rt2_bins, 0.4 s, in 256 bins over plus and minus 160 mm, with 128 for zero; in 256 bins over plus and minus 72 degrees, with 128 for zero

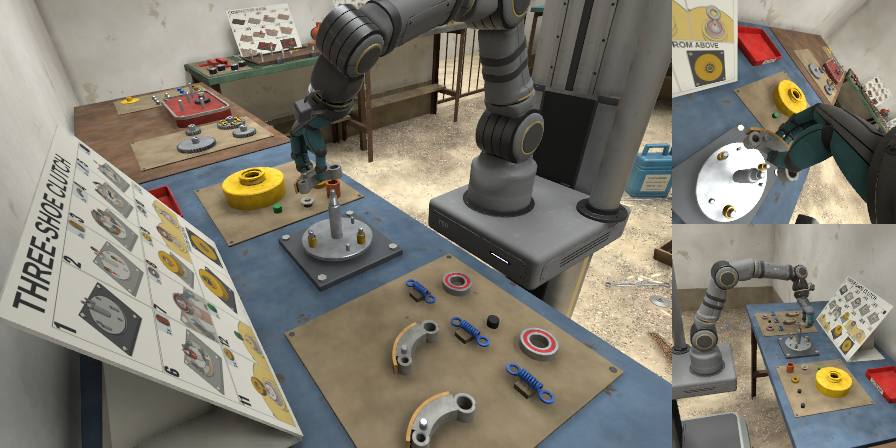R 489 -27 139, -1 7 -100, 15 -99 -7, 17, tips 13 25 104, 20 54 105, 5 54 106. Base. Camera 731 495 405, -39 -75 -54, -86 51 -8

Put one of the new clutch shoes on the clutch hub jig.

0 125 119 88 128 128 130 248 128 128 128 128 128 128 128 128 128 128 128 128
